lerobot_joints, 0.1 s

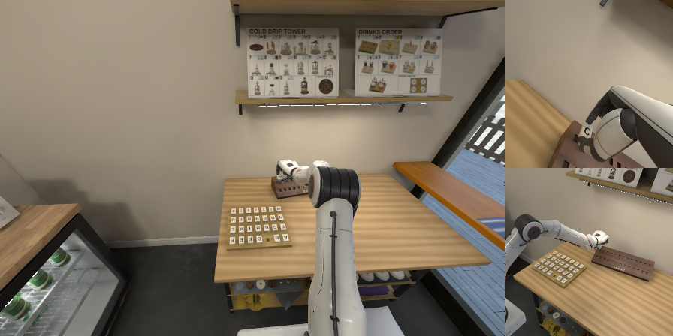R joints 14 45 83 106 26 -132, 894 -86 134, 43 8 -90, 89 15 44, 18, tips 21 40 177, 21 94 178, 9 64 89, -14 60 80, -31 60 72. Torso joints 520. Base. Camera 31 150 805, 82 -6 -57, -7 -100 0
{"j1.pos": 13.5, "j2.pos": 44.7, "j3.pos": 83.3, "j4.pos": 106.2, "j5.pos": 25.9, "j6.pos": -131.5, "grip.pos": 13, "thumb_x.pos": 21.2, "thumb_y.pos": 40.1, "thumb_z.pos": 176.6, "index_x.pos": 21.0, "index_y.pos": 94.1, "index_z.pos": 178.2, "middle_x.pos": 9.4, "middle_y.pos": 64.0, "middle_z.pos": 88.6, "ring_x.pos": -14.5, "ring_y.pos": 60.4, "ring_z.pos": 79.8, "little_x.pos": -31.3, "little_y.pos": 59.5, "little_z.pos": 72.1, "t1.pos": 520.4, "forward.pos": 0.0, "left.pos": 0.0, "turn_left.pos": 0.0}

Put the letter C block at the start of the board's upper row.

{"j1.pos": 13.3, "j2.pos": 46.5, "j3.pos": 82.9, "j4.pos": 109.4, "j5.pos": 26.4, "j6.pos": -135.1, "grip.pos": 2, "thumb_x.pos": 21.7, "thumb_y.pos": 52.8, "thumb_z.pos": 173.6, "index_x.pos": 22.7, "index_y.pos": 81.5, "index_z.pos": 175.3, "middle_x.pos": 9.3, "middle_y.pos": 63.3, "middle_z.pos": 89.0, "ring_x.pos": -14.7, "ring_y.pos": 60.4, "ring_z.pos": 79.8, "little_x.pos": -30.7, "little_y.pos": 59.5, "little_z.pos": 72.0, "t1.pos": 520.4, "forward.pos": 0.1, "left.pos": 0.0, "turn_left.pos": 0.0}
